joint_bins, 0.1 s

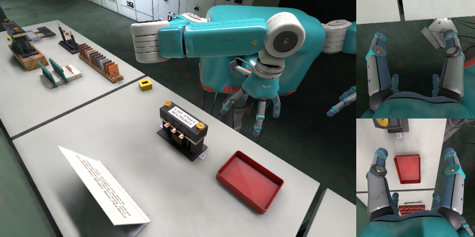R joints 97 43 -64 101 105 -101 -9, 407 -98 231, -1 -1 -100, 0 100 -1, 126, tips 0 -73 123, 72 0 123, 0 72 123, -72 0 123. L joints 98 62 -68 109 -69 97 -19, 406 193 244, 0 0 -100, 0 -100 0, 126, tips 0 73 123, 73 0 123, 0 -73 123, -73 0 123. Torso joints 455. Base. Camera 809 -289 588, -71 -1 -70, -5 100 3

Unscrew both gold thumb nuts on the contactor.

128 128 128 129 128 128 128 255 128 128 128 128 128 128 128 128 128 128 128 128 128 128 128 129 128 128 129 255 128 128 128 128 128 128 128 128 128 128 128 128 128 149 128 128
